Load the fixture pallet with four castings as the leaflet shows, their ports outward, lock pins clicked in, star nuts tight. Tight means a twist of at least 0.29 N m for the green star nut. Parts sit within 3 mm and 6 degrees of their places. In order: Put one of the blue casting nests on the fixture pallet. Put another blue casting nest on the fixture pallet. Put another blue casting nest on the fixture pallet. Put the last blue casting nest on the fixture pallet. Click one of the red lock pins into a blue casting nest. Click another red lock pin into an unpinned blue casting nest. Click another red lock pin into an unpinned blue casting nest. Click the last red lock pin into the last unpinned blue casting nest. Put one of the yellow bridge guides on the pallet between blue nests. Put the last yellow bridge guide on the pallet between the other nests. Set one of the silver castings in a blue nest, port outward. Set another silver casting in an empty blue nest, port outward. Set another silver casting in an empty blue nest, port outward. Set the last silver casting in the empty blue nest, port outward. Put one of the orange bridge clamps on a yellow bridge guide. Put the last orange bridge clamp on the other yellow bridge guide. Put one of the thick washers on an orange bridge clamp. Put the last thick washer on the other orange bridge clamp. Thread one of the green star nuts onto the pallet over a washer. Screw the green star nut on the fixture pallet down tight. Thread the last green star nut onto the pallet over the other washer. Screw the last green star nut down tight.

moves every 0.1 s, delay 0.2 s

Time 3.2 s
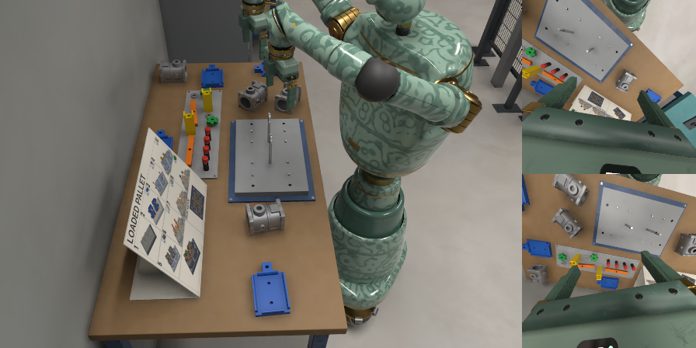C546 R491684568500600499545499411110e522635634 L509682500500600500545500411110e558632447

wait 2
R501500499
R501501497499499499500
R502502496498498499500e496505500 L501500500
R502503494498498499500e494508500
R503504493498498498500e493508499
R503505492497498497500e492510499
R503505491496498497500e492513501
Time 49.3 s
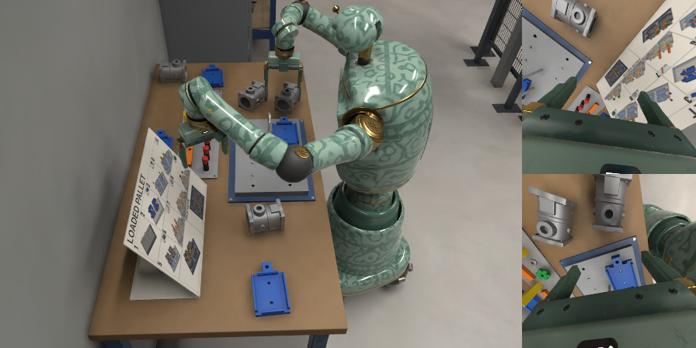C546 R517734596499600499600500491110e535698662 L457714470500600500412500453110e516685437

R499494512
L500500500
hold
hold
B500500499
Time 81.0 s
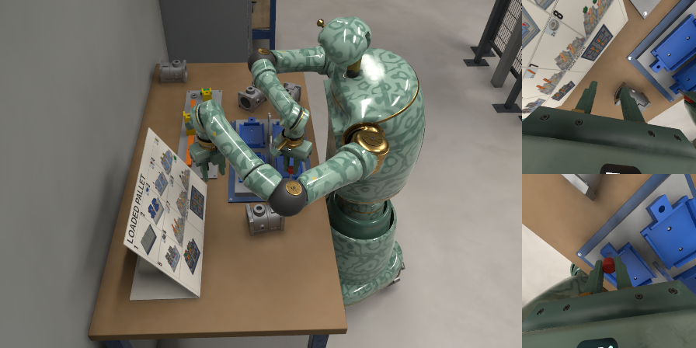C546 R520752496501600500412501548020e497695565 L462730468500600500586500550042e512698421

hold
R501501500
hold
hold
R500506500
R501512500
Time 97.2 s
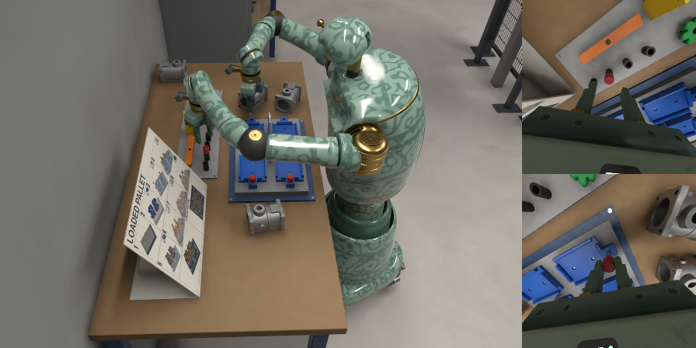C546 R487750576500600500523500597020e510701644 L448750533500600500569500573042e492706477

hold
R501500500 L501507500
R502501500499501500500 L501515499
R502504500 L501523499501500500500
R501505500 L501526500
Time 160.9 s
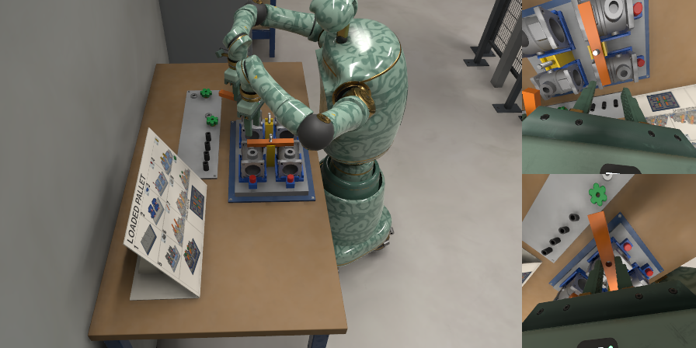C546 R480729566500600500542500591022e491686636 L488729519501600500453500412046e530680460

R540493475499479499500 L493501498500508501500
R528509483499485499500
R515515492499492500500
R505513498
R502509500500499500500
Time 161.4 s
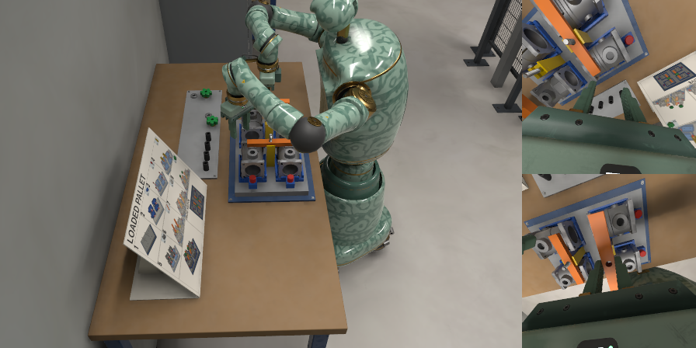C546 R503724551500600500500500600022e496681622 L480730517500600500431500428046e526684462

R501505500
R501502500500500500500
hold
hold
hold
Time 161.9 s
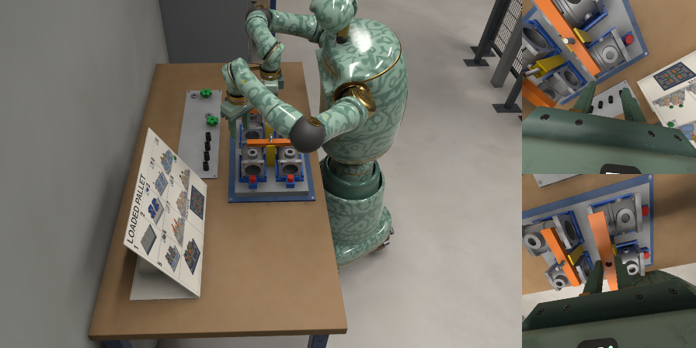C546 R504729551500600500498500600022e494684621 L480730517500600500431500428046e526684462

R501501500
R502503500
R502504500
R501504500
R501505500
R501504500
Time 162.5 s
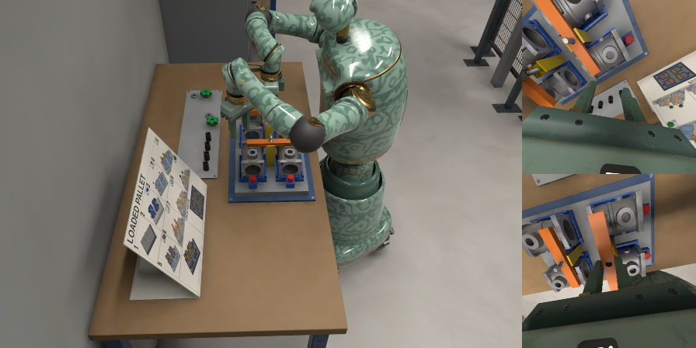C546 R504731551500600500498500600022e494686621 L480730517500600500431500428046e526684462

hold
R501499501
hold
hold
R501504500
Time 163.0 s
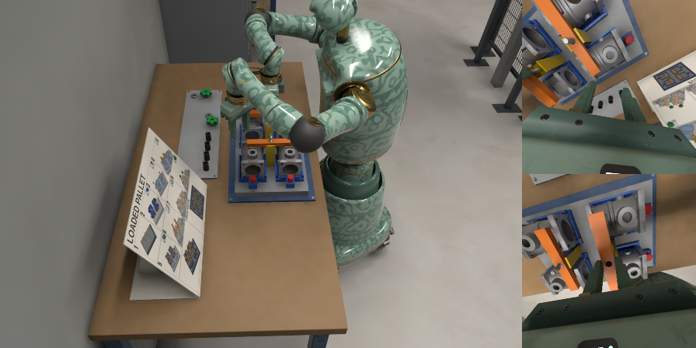C546 R504733551500600500498500600022e494687621 L480730517500600500431500428046e526684462

R501510500
R501514500499499500500
R501516500
R501514501
R501510500
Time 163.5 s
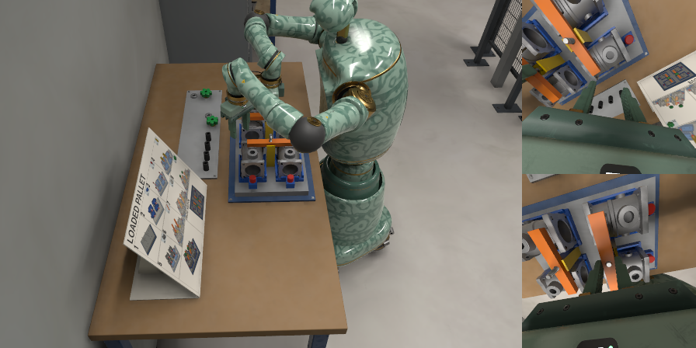C546 R504739550500600499497501600022e492691622 L480730517500600500431500428046e526684462

R501508500
R501508500501500499500
hold
hold
hold
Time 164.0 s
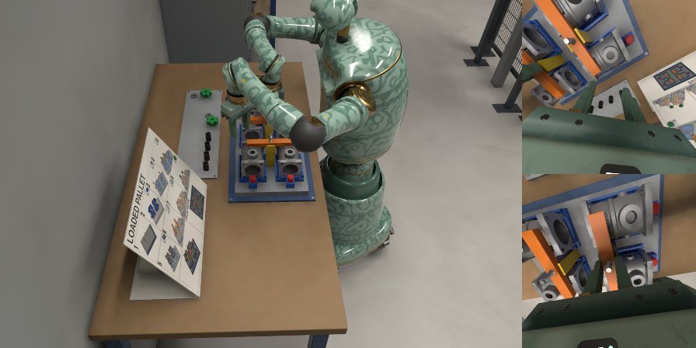C546 R504741551500600499498501600022e492692622 L480730517500600500431500428046e526684462

R501503500
R501498501
R501497501
R501497501500501500500
R501500501
R501503500
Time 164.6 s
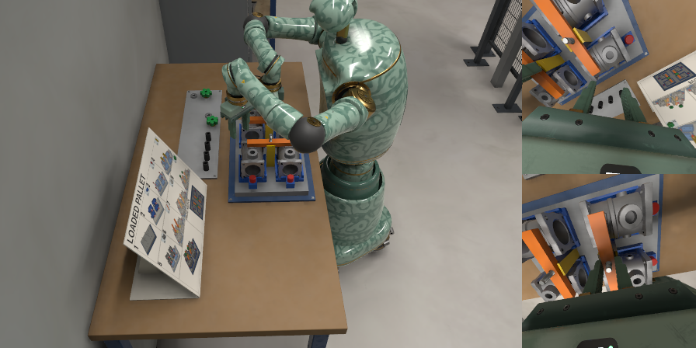C546 R504741551500600500498500600022e492692622 L480730517500600500431500428046e526684462

R501505500
R501507500500500499500
R501508500
hold
hold
R501503500
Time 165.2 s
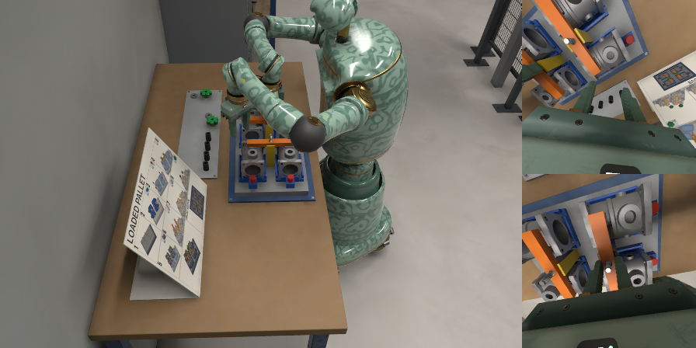C546 R504741551500600499499501600022e492692622 L480730517500600500431500428046e526684462

R500498500
R500497500
R500497500500499500500
R501499500
R501500500
R500500500
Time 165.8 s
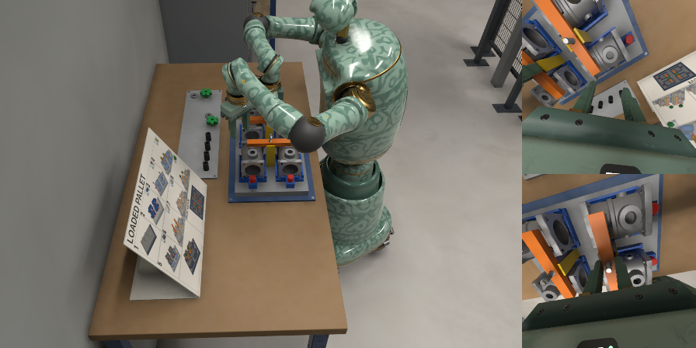C546 R504741551501600500498500600022e492692622 L480730517500600500431500428046e526684462

R500500501
R501501501
R501503500
R501504500
R501503500
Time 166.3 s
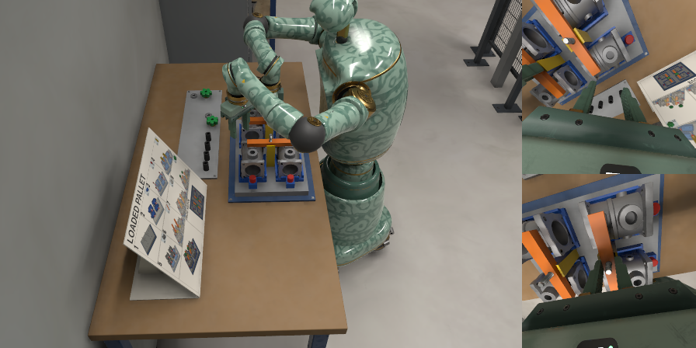C546 R504742551501600500498500600022e492692622 L480730517500600500431500428046e526684462

hold
hold
R501501500500500500515
R501500500500500500511
hold
R500498501
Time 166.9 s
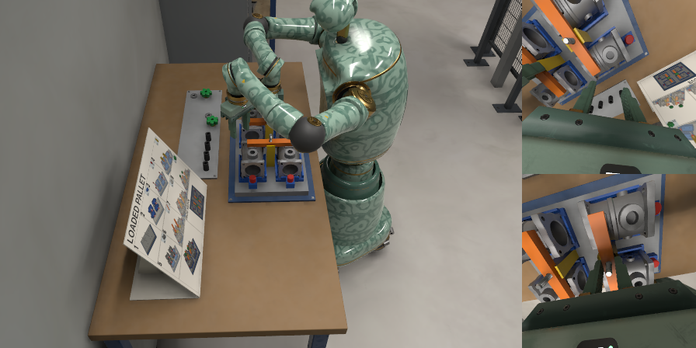C546 R504743551500600500498500600037e492693622 L480730517500600500431500428046e526684462

R500490501e500499500
R500479500e502491500
R499468501
R496464505
R485477516500497500500
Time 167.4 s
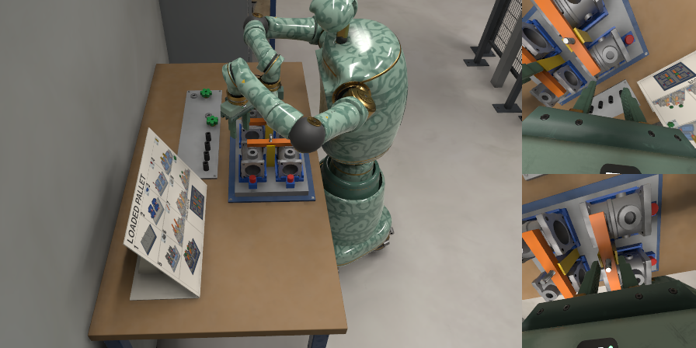C546 R504739551501600499498501600033e492691622 L480730517500600500431500428046e526684462

R473495527500495500513
R464509536500493500500
R459516541500492500500 L499500502
R458518543501491500500 L497502508
R458518543501491500500 L493506518
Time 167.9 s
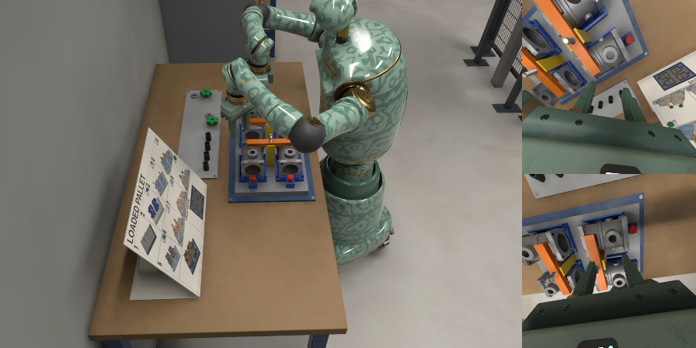C546 R493731561500600499491501600046e492685633 L480730517500600500431500428046e526684462

R457518543501492500500 L486512532
R456519544500492501500 L480517545
R456518544500492501500 L477520552
R457518544501492501500 L477521554
R457518543501491501500 L477521554
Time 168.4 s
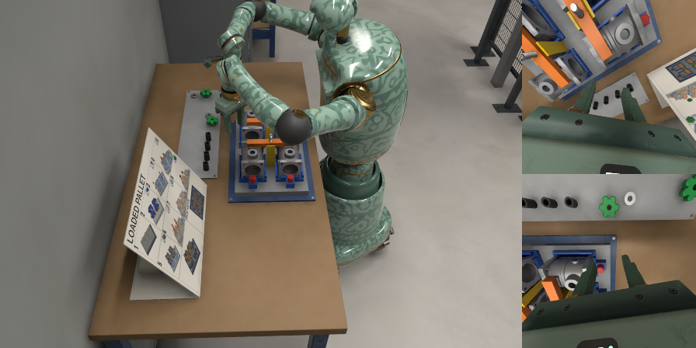C546 R467742587501600499473501596046e491691657 L472736533501600500431500428046e511684476

R457518543500491500500 L477521554
R457517543500492500500 L476521555
R457517543501492501500 L476521555
R458517542501492501500 L477521554
R461516538500492501500 L477521554
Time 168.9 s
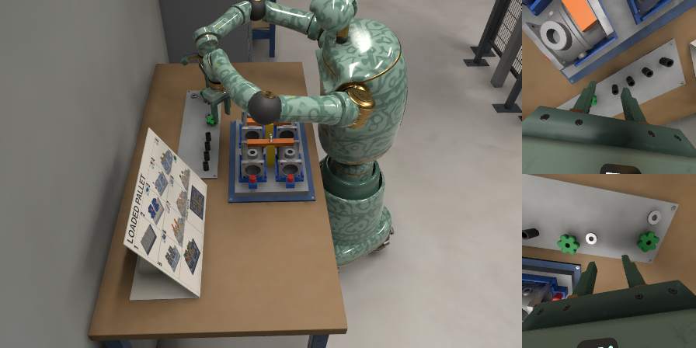C546 R443752611501600500458501591046e492696664 L459748562501600499431500428046e496690504

R471512528500494501500 L477520553
R482507518501497501500 L478519550
R491502508501498501500 L484514536
R496500502 L491508522
R499499500500500501500 L495503511
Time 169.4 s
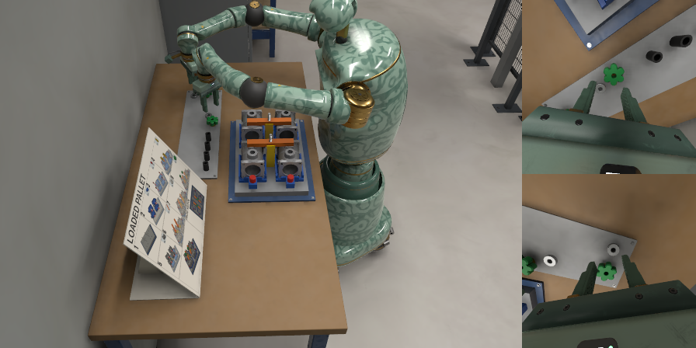C546 R428759627501600500449501586046e490700662 L448758588501600499431500428046e492699531

L497501505
L499500502
hold
hold
hold
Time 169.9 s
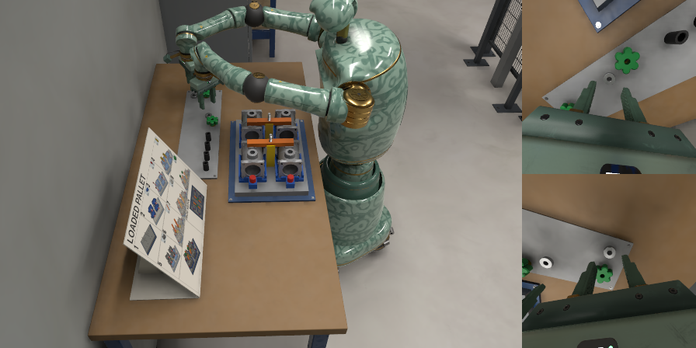C546 R427759628500600500448500585046e490700662 L445761594500600500431500428046e494702541

L500506500
L500514499
L500522499
L500526499500499500500
L500523500
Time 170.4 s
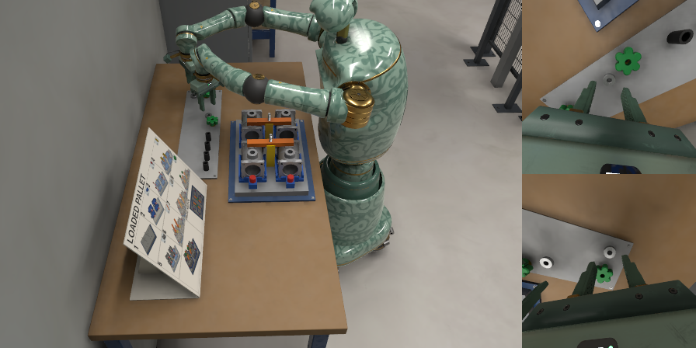C546 R427759627500600500448500585046e490700662 L445764594500600500431500428046e494704541

L501516500500500500500
L501508500
L500503500500500500460
L500500500500500500460
L501499500500500500463
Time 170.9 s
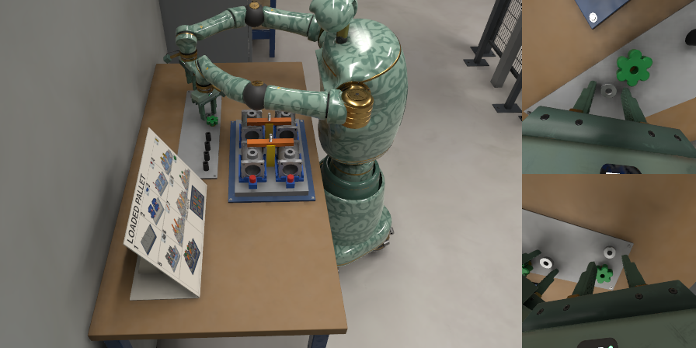C546 R427759627500600500448500585046e490700662 L445774594500600500431500427046e494710541

hold
L501498500
L501490500
L501478500
L502461498e500474495
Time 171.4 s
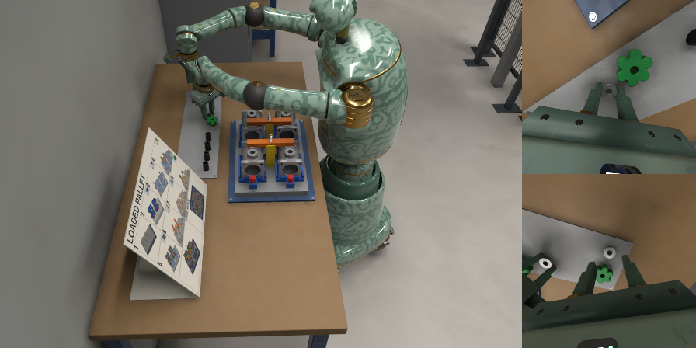C546 R427759627500600500448500585046e490700662 L445774594500600500431500427027e494710541

L505448494500498500500
L511445488500495500500
L517449481500492499500
L524456472500488499500
L530464465500485499500
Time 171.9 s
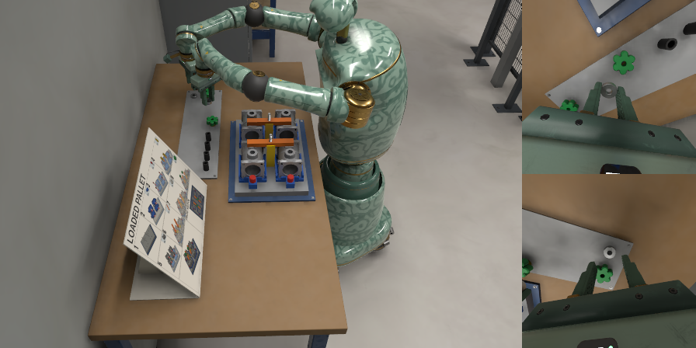C546 R427759627500600500448500585046e490700661 L447753591499600500434499425027e493697535

L536471458500483499500
L539478454500481498500
L541484452500480498500
L542488451499480498500
L542490451499479498500
